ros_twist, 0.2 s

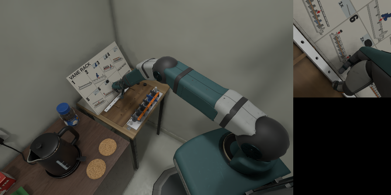R 712 290 39, 14 -17 -98, 77 64 0, 11, tips 15 28 124, 16 65 125, 6 43 74. Base. Camera -9 342 878, 59 -20 -79, -32 -95 0

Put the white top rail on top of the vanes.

twist: {linear: {x: 0.000, y: -0.003, z: -0.055}, angular: {x: 0.00, y: 0.00, z: 0.00}}
gripper: {position: 0.007}
thumb: {thumb_x: 0.000, thumb_y: 0.001, thumb_z: -0.003}
index: {index_x: 0.000, index_y: -0.001, index_z: -0.003}
middle: {middle_x: 0.000, middle_y: 0.000, middle_z: 0.001}
cmd_vel: {linear: {x: 0.000, y: 0.000}, angular: {z: 0.00}}
